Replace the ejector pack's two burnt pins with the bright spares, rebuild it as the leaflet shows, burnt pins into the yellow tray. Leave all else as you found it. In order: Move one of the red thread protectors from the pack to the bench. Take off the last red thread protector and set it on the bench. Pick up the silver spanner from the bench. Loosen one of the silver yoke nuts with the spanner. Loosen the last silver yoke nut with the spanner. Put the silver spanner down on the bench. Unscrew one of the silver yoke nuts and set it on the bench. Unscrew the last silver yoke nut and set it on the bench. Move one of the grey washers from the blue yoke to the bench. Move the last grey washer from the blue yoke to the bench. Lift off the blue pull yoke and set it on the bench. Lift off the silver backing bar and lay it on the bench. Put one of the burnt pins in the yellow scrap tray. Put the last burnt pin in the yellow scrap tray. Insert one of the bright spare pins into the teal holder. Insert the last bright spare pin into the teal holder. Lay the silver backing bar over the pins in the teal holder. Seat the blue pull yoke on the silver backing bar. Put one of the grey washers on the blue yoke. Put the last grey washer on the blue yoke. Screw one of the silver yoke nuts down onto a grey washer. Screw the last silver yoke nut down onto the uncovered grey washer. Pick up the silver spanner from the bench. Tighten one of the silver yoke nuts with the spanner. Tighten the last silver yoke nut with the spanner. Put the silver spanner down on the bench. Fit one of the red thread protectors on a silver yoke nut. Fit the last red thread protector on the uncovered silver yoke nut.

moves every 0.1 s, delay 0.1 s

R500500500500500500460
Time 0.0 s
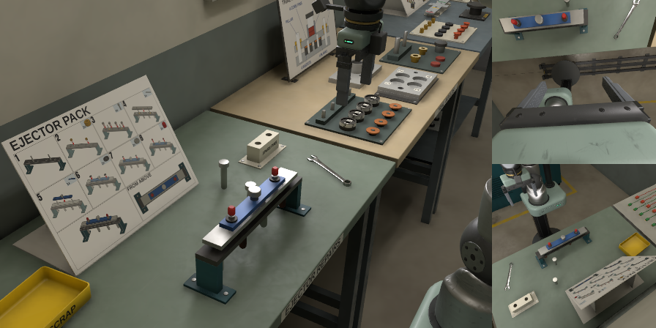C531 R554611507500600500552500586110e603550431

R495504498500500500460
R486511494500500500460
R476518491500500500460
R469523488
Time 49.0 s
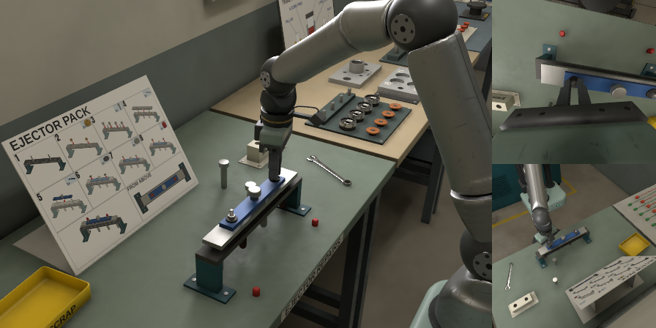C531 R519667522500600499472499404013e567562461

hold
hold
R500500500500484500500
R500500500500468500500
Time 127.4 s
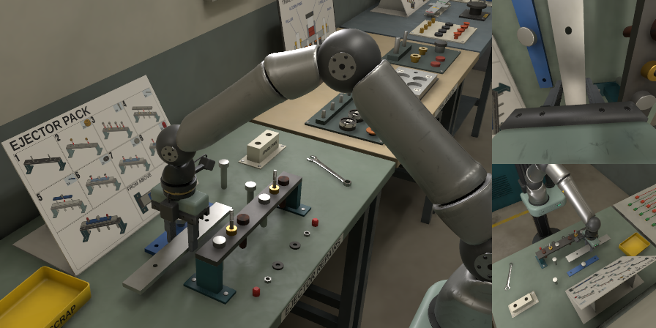C531 R470691489500600500586500448044e542581468

R500510500
R501504500
R501501500
R500499500
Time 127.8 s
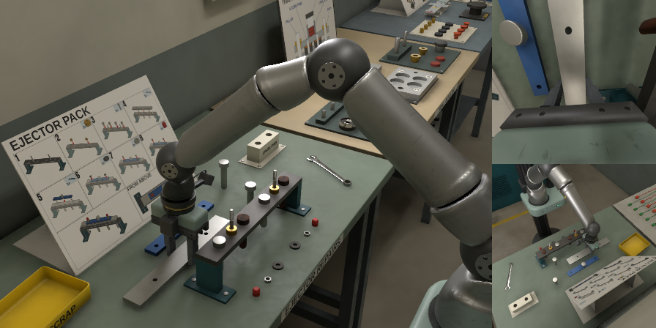C531 R470698489500600500586500448044e539585469

R500501500500500500514
hold
R501500500
hold
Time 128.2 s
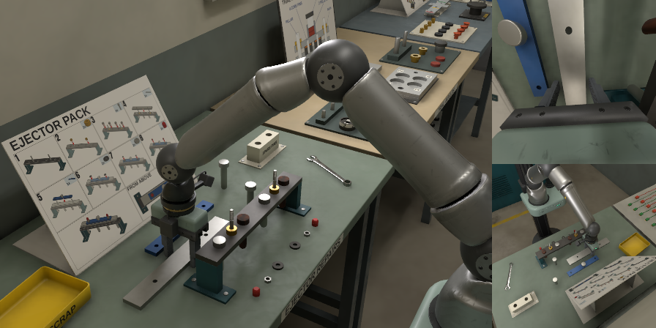C531 R470699489500600500586500448058e539585469

hold
hold
hold
R500495500
R501489501500499500500
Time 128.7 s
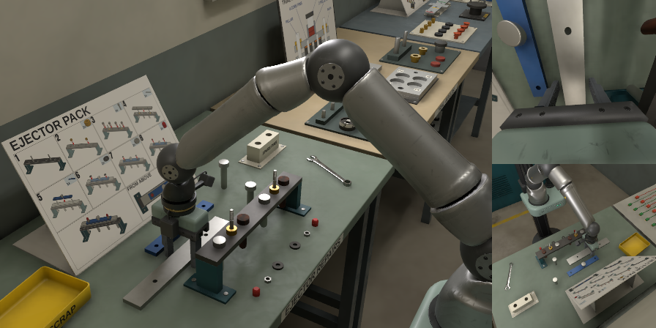C531 R470699489500600500586500448058e539585469

R506482505500495500500e512490504
R512479510500488500500
R519478516500478500500
R523478519500470500479
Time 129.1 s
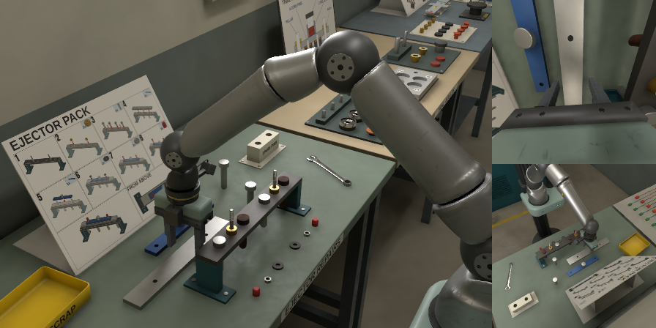C531 R473692491500600500590500456058e544581470

R523479522500465500500
R521482523500464499500
R519483526500465499500
R519483530500465500500e524497519
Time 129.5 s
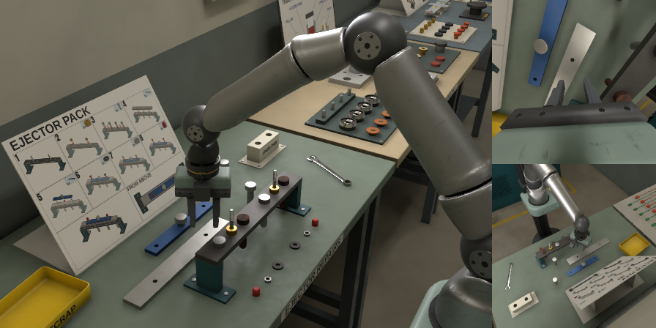C531 R482683501500600500600500505037e555575476

R518483534499464500500
R516484537499465499500
R514485539500466500500
R516485541500467500500
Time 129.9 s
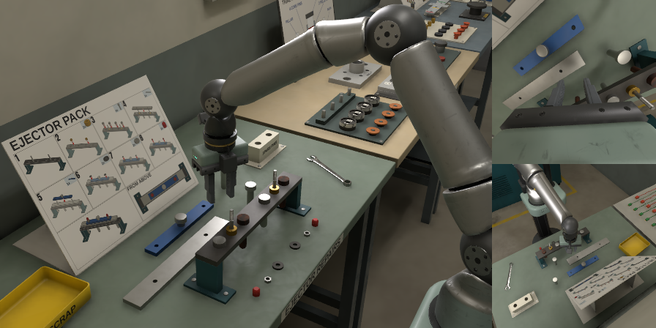C531 R490675515500600500583500556037e564575484

R520485541500473500500
R524487538500482500500
R532490528500491500500
R539494517e527490501
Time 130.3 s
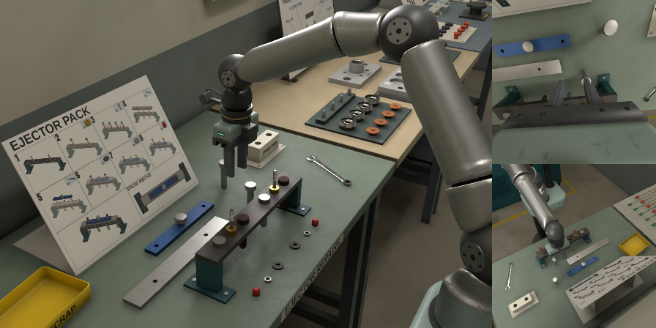C531 R499669533500600500554500584037e572577491

R544500504e529485495
R545507495e527483489
R536514487e520486489
R526518485
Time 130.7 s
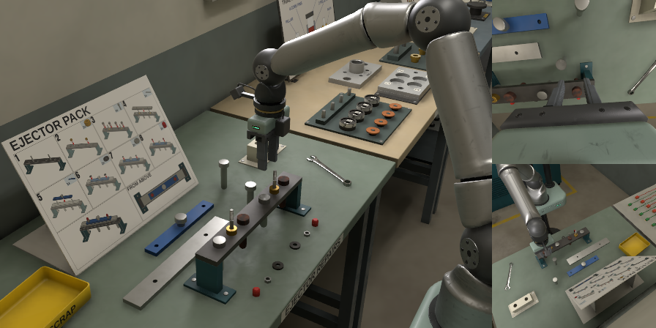C531 R518669536500600500552500585037e584571489

R514517491
R504512497
R500509500
R500505500
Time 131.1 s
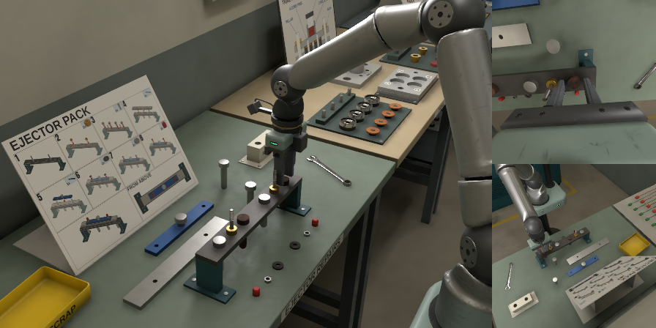C531 R525676532500600500552500585037e587569488

R500502500
R500501500500500500463
hold
hold
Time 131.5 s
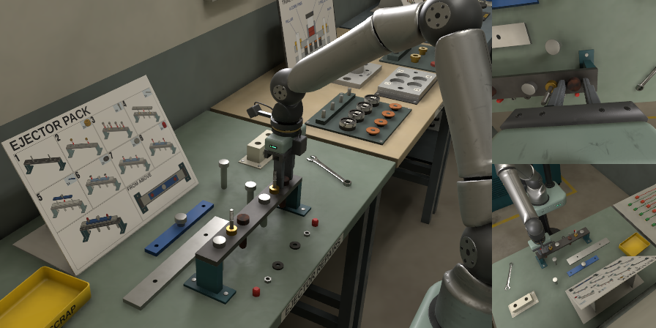C531 R525677532500600500552500585025e587569488

hold
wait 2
R500490500
R500480500
R500473500
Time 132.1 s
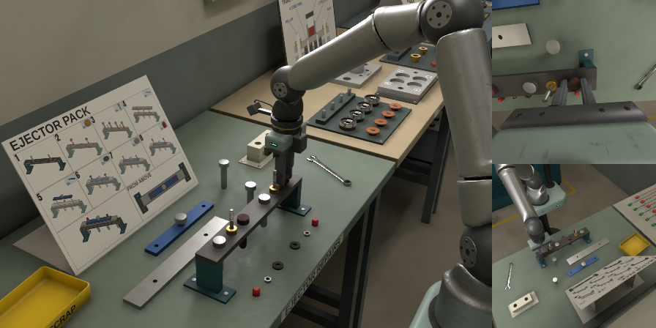C531 R525674532500600500552500585025e587569487

R500471500
R500470500
R498472499
R489480497
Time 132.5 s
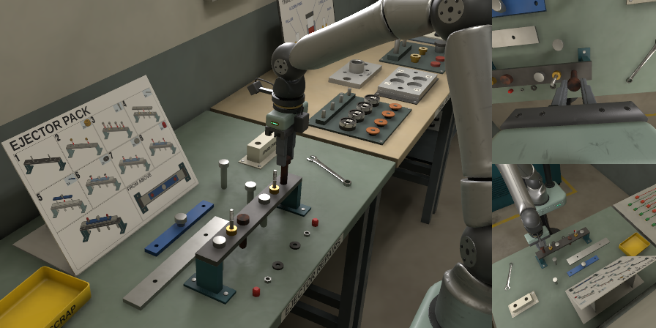C531 R525662532500600500552500585025e589565482

R478489495
R464496492
R455499489e476513512
R451500486e473515510
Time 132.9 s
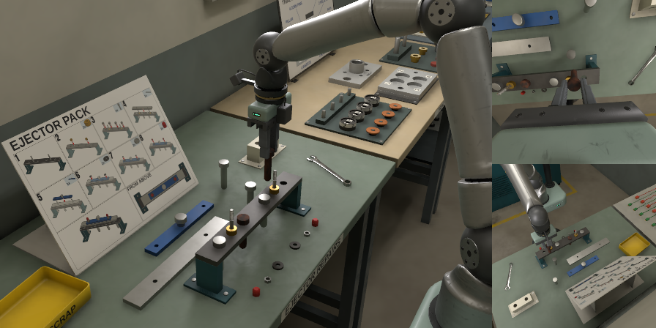C531 R513657529500600500552500585025e585566482

R451501482e471514506
R453503477e471512502
R456504473501499501500e472511499
R457504470501499502500
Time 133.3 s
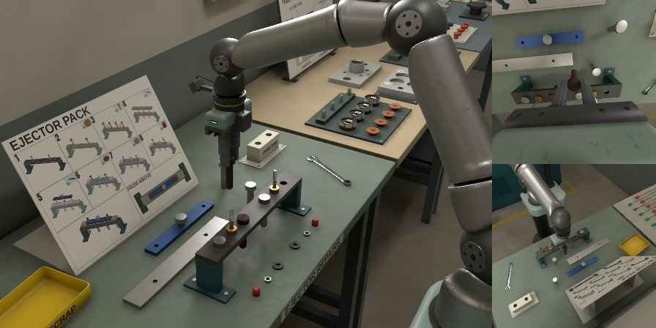C531 R492658520500600500552500585025e572572485

R458503468502499504500
R460504467503499505500
R461504466503499506500
R461505466503499507500
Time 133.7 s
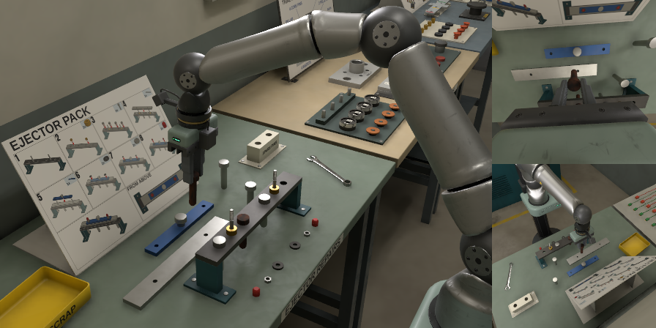C531 R473660506494600503551500586025e561575482

R461505466503499507500
R460505466504498507500e480507488
R460505466504498507500
R459505467504499508500
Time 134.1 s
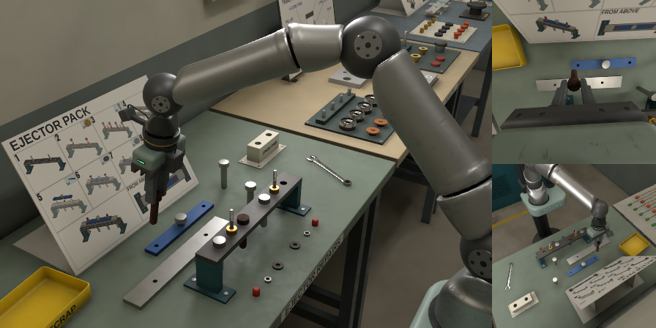C531 R456663491484598508549500587025e552578476

R458505468504499508500
R458505469504498508500
R458506470504498508500
R457506471504498508500
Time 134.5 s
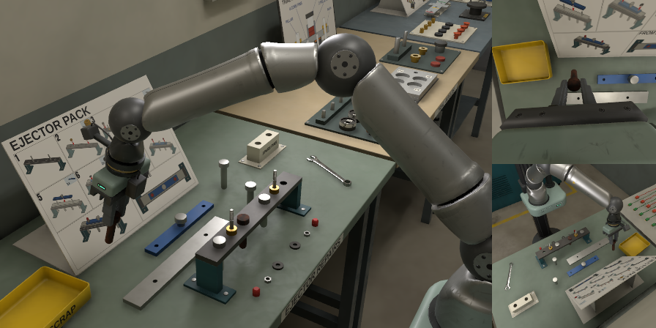C531 R437665477473595514547501588025e541583469

R456507472504498508500
R457507473504499506500e472526480
R459507474503499505500e472530480
R467508480502500504500e477527483
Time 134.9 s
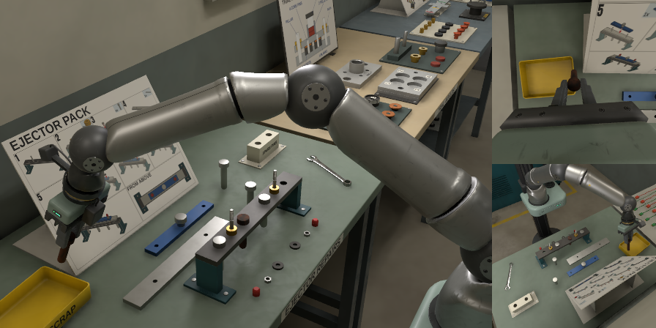C531 R418669464464591518545500589025e529592460

R478507486
R489504494
hold
hold
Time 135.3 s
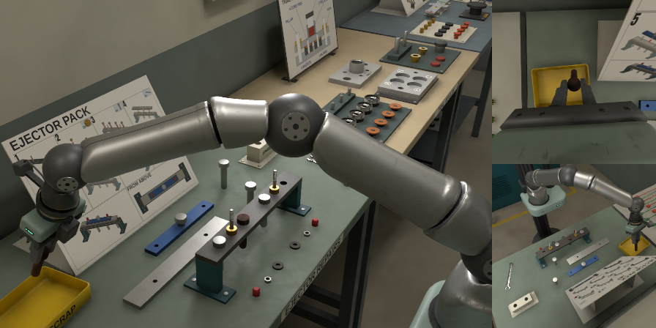C531 R409671459461590519545500589025e521602454

hold
R499507499
R497515499
R497521499
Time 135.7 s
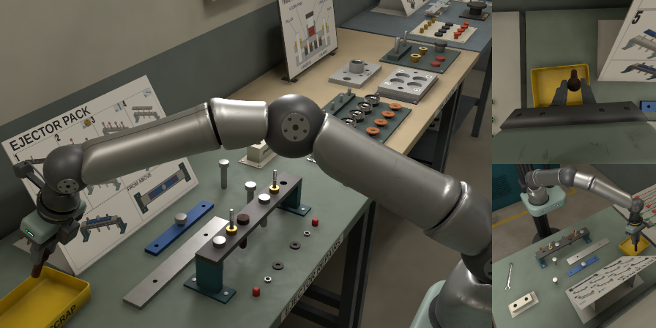C531 R409673459461590519545500589025e521602454

R498521499
R500516500
R501512500
R506508497
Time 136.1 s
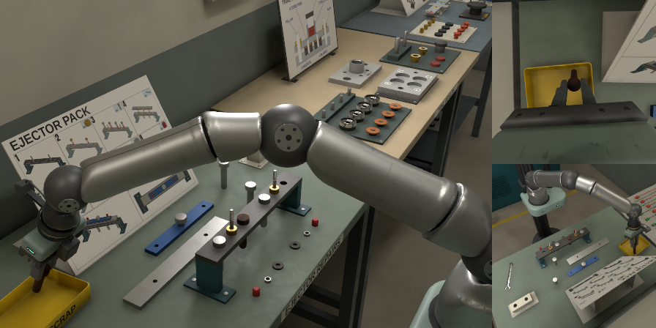C531 R408682459461590519545500589025e519606453

R511508494
R515513493
R515516493
R512520494
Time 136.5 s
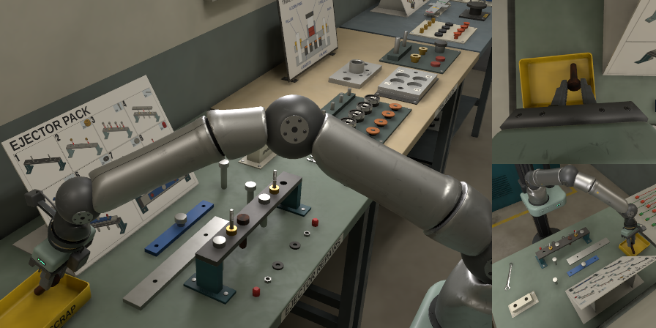C531 R413686456460590520545500589025e521602453

R510521495
R507519497
R504515499
R502509500
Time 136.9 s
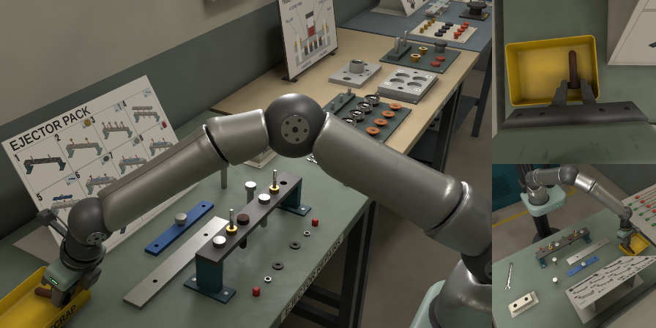C531 R417694454461590519545500589025e521601452

R501504500500500500510
R500503500500500499508
R500503500
hold
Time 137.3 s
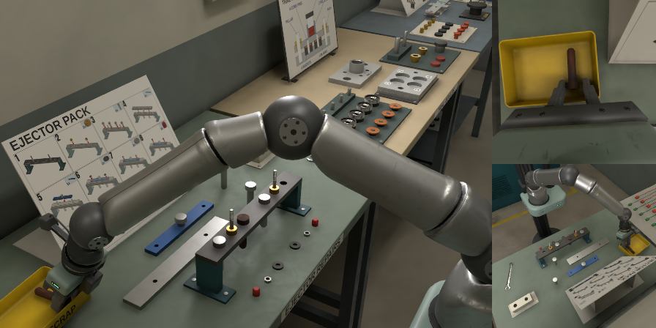C531 R417696455461590519545500589033e521602452

hold
hold
hold
hold
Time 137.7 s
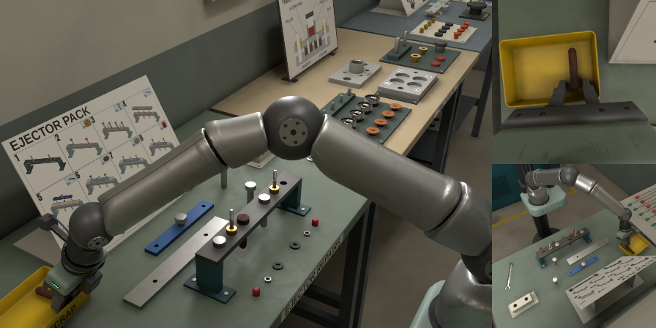C531 R417696454461590519545500589033e520602452

hold
hold
hold
hold
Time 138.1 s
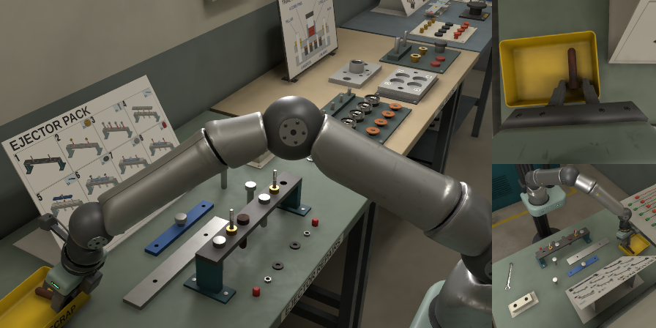C531 R417696454461590519545500589033e520602452

hold
hold
R500494500
R500488500
